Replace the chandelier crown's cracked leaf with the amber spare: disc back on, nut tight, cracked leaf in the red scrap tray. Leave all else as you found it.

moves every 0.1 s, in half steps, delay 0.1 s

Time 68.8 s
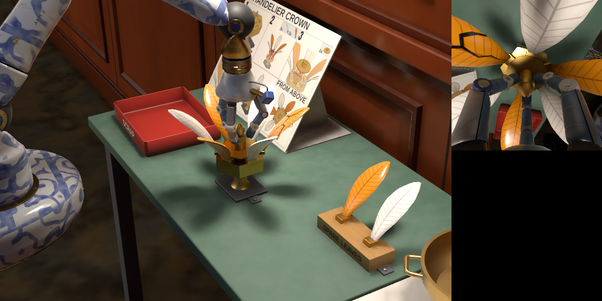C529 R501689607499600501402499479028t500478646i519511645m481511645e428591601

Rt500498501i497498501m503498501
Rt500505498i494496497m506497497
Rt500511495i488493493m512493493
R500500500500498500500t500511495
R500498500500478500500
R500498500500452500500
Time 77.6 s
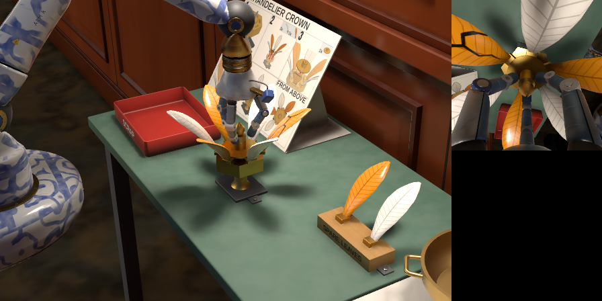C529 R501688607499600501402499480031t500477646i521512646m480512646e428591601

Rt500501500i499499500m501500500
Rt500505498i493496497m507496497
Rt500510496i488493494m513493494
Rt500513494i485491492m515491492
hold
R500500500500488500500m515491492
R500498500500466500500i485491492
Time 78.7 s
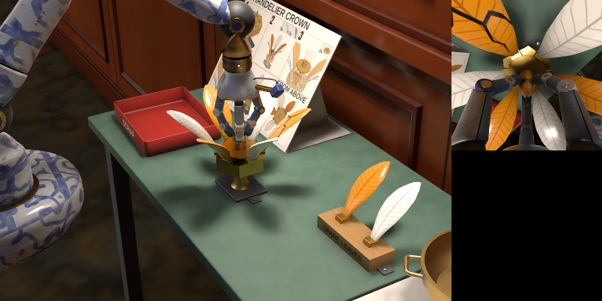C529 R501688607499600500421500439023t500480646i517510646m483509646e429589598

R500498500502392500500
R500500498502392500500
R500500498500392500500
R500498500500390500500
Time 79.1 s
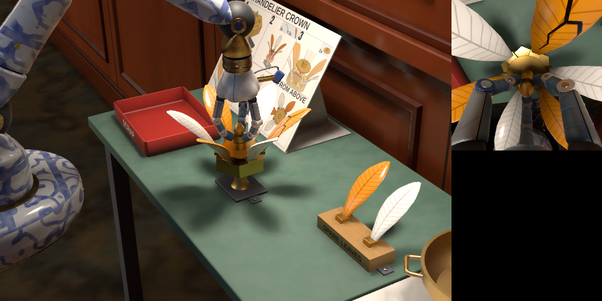C529 R501688607499600501490501400023t500480646i517510645m483510645e431588592

R500498500500390500500
R500500500502394500500
R500500500502392502500
R500500500500390500500
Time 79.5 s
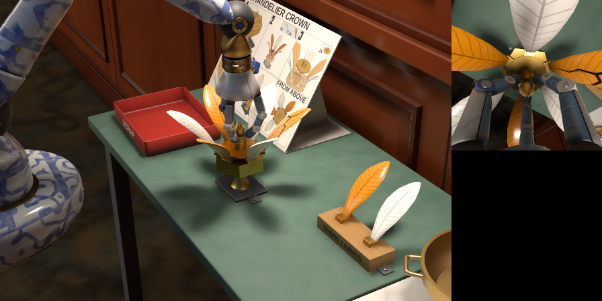C529 R501688607500600501574501433023t500480646i517510645m483509645e433587585

R500500500500392500500
R500500500500392500500
R500500500500392500500
R500500500500392500500
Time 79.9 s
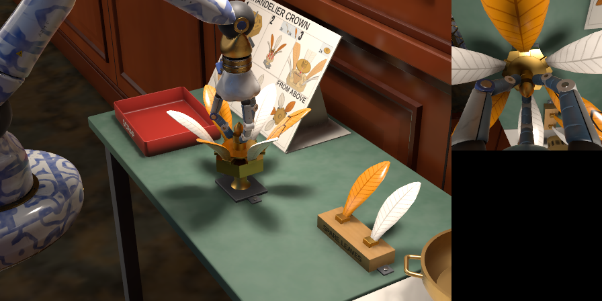C529 R501688607500600501600500499023t500480646i517510645m483509645e434586582

R500500500500392502500
R500500500500392502500
R500500500500392500500
R500500500500390500500
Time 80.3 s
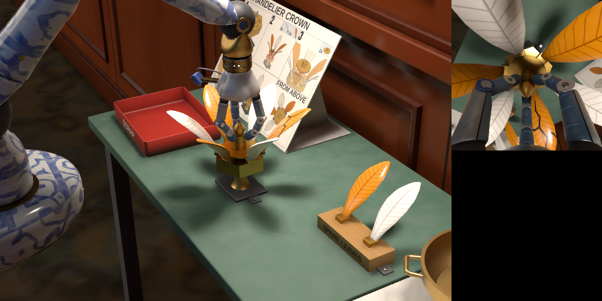C529 R501688607499600501569500572023t500480646i517510645m483509645e436587576

R500500500500390500500
R500500500500392500500
R500502500500392500500
R500502500500394500500
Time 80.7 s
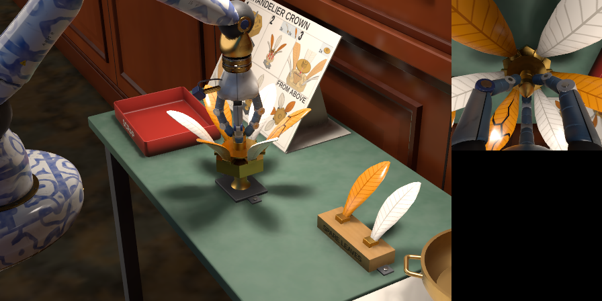C529 R501688607500600500492500600023t500480646i517510645m483509645e438587571

R500500500500392500500
R500502500500392502500
R500502500500392502500e517514467
R500502500502392500500
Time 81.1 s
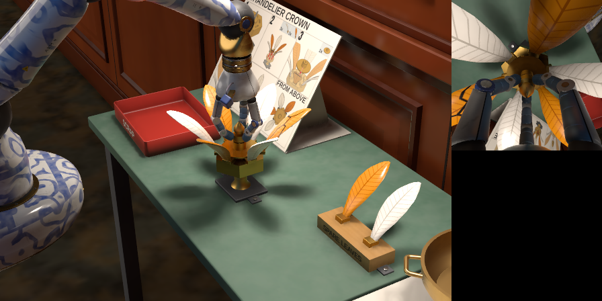C529 R501688607499600500416499554023t500480646i517510645m483509645e442590564

R500502500502392500500
R500502500500392500500
R500502500500404500500
R500502500500426500500
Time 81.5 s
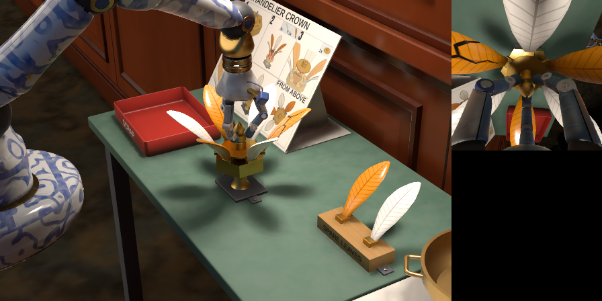C529 R501688607499600500401499484023t500481646i517510645m483510645e444592559

R500502500500454500500
R500502500500480500500
hold
hold
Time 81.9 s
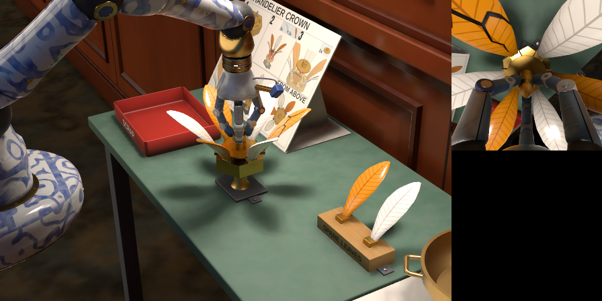C529 R501688607499600500415500448023t500480646i517510645m483510645e445594557

R500500500t500510496i489493494m512493494
R500498500500504500500t500503498i496497498m504498498
R500498500500524500500t500499500i501500500m499500500
R500498500500548500500t500499500i501501500m499500500
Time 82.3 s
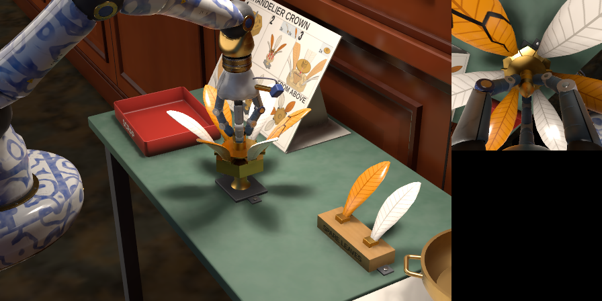C529 R501688607499600500413500451025t500480646i518510646m483510645e445593557

R500498500500576500500t500498500i501502500m499500500
R500500500500598500500t500498500i501502500m498500500
R500498500500606500500t500498500
R500498500500608500500m499500500
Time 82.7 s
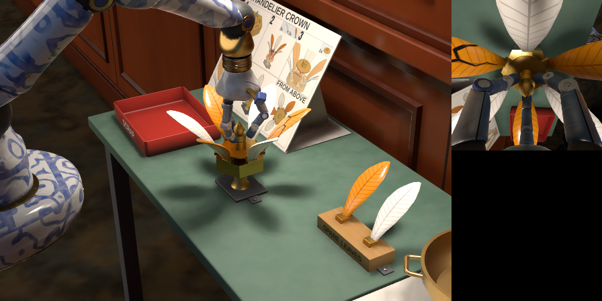C529 R501688607499600501401499511029t500477646i519511646m481511646e443591560

R500498500500608500500t500499500i501501500m499501500
R500500500500608500500t500498500i502501500m498501500
R500500500500606500500m498502501
R500500500498608500500i502501501
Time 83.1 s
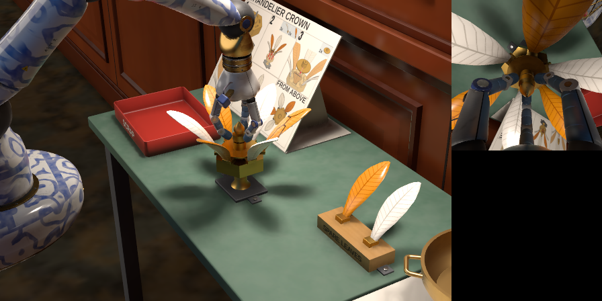C529 R501688607499600501449499586033t500475646i521512646m479512646e440588568

R500498500498610500500t500499501
R500498500500608500500
R500500498500606500500m499500500
R500500500500606500500
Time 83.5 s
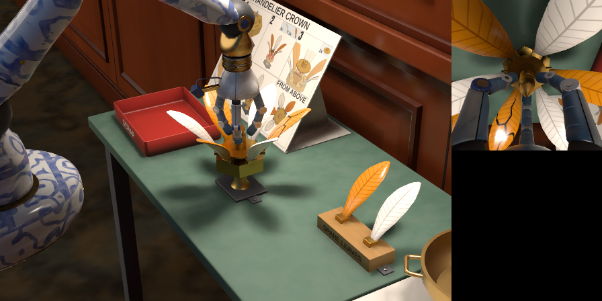C529 R501688607499600501529500596036t500474647i522513647m478513647e437587573

R500500502500610500500
R498498500500610500500
R500498500500608500500
R500500500500608500500
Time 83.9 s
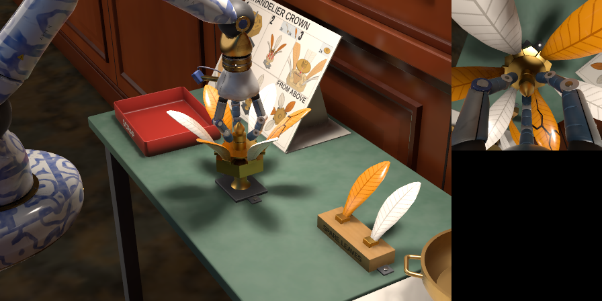C529 R501687607499600501585500552036t500474647i522513647m477513647e436586577

R500500500500608500500
R500498498500608500500
R500498498500608500500
R500500500500610500500
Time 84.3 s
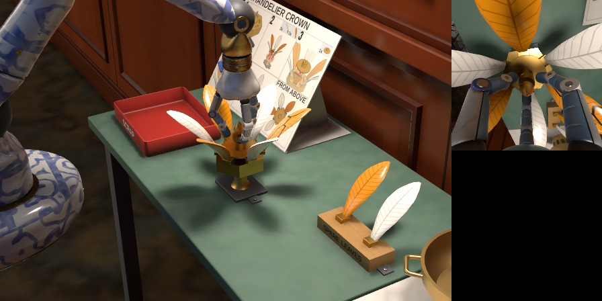C529 R501687607499600501596501473036t500474647i522513647m477513647e434586583

R498500500500608500500
R498500500500606500500
R500500500498608500500
R500500500498608500500
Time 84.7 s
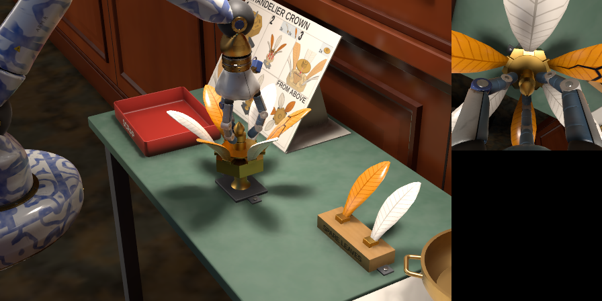C529 R501688607499600501544501410036t500474647i522513647m477513647e432586588

R500500500500606500500
R500500500500608500500
R500500500500608500500
R500498500498608500500e493504519
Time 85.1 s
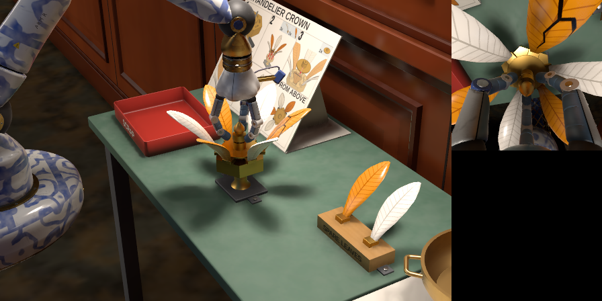C529 R501688607499600501464501407036t500474647i522513647m477513647e430588594

R500498500498608500500
R500500500500606500500
R500500500500584500500
R500500500498560500500
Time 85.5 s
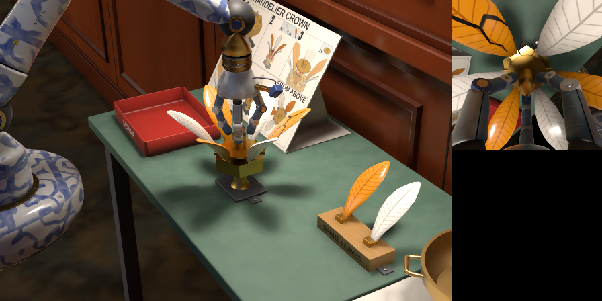C529 R501688607499600501408500460036t500474647i522513647m477513647e429589599

R500500500500532500500
R500500500500510500500
hold
hold
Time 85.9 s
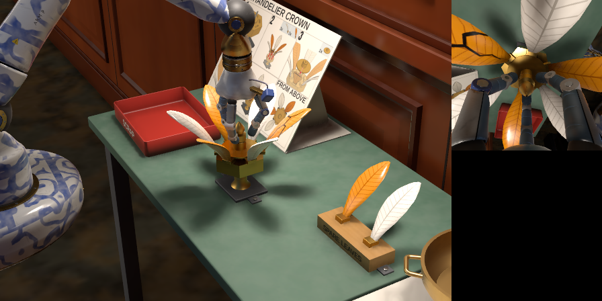C529 R501688607499600501402499480036t500474647i522513647m477513647e428590601

Rt500504500i497498500m503499500
Rt500506500i495497500m505498500
Rt500506500
Rt500502500i498499500m502499500
Rt500505497i494497497m505497497
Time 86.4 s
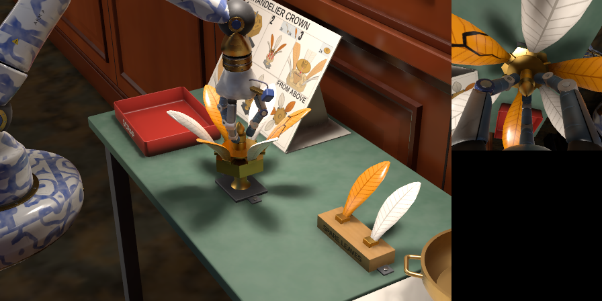C529 R501688607499600501402499480027t500479647i519511647m481511647e428590601

Rt500510495i488493494m511493494
R498500500500496500500t500513494i484490491m515491492
R498498500500476500500
R500498500500452500500t500513494
R500498498500424500500i484491492m514493493
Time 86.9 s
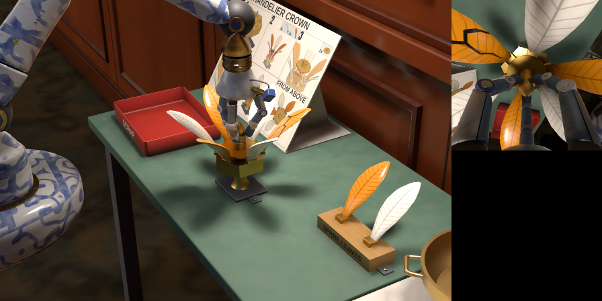C529 R501688607499600501405499468023t500480646i517510646m483509645e429590600

R500498500500404500500t500514494i484490491m516492492
R500498500502394500500i483489490m517492491
R500498500502392500500
R500498498500392500500
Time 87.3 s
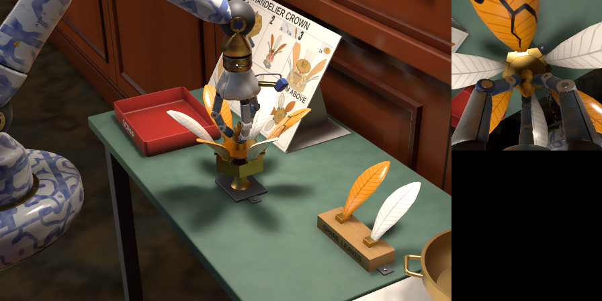C529 R501688607499600501451500413023t500481646i516510646m483509645e430588594

R500498498500392500500
R500498500502392500500
R500498500502392500500
R500498500500392500500
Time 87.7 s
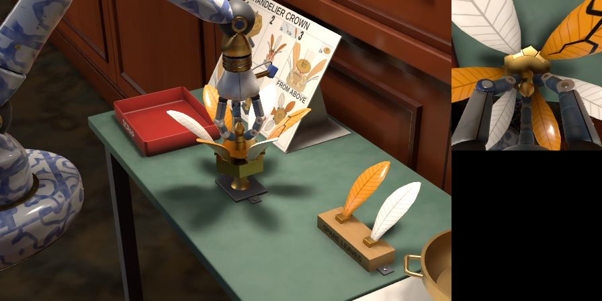C529 R501688607499600501531501405023t500481646i516510646m483509645e432587589

R500498500500392500500
R500498498500392500500
R500498498500392500500t500514493i484488490m517493491
R500498500500392502500
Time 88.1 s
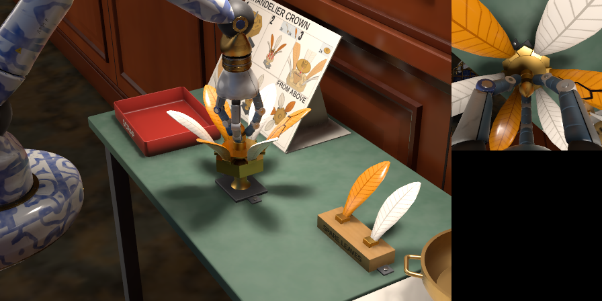C529 R501688607500600500591500459023t500481646i517510646m483509645e433586583

R500498500500392502500
R500500500502392500500
R500500500502392500500
R500498500500392500500
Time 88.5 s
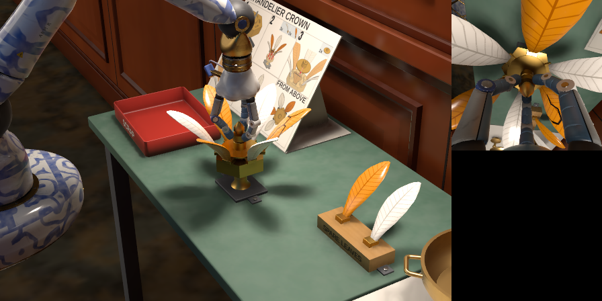C529 R501688607500600501592500539023t500481646i517510646m483510645e435586578

R500498500500392500500
R500500500500390500500
R500500500500392500500
R500500500500392500500
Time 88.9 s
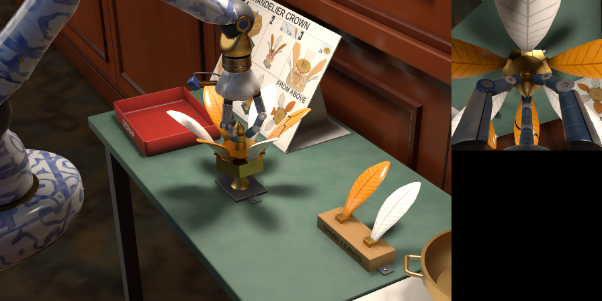C529 R501688607500600501533499594023t500481646i517510646m483510645e437587573

R500500500500392502500
R500500500500392500500
R500500500500392500500
R498500500500392500500
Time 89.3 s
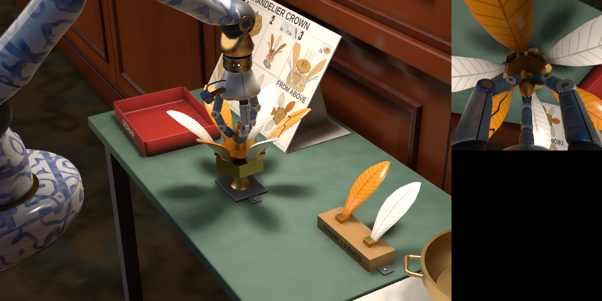C529 R501688607499600501463499593023t500481646i517510646m483510645e439588569

R498500500500390500500
R498500500500392500500
R500500500500392500500e515516467
R500500500500392500500
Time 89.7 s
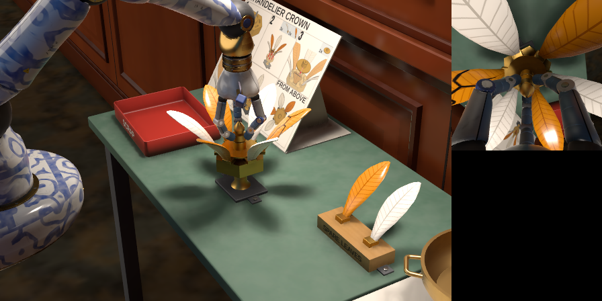C529 R501687607499600500403499525023t500481646i517509646m484510645e443591562

R500500498502396500500
R500500500502416500500
R500498500500438500500
R500492500500468500500
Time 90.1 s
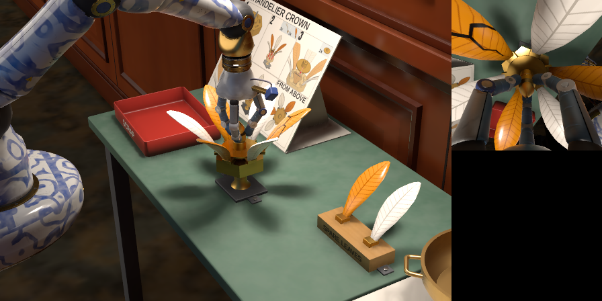C529 R501687607500600501408500461023t500481646i517509646m484510645e444593557

R500484500500490500500
R500478500
R500480500
R500488500
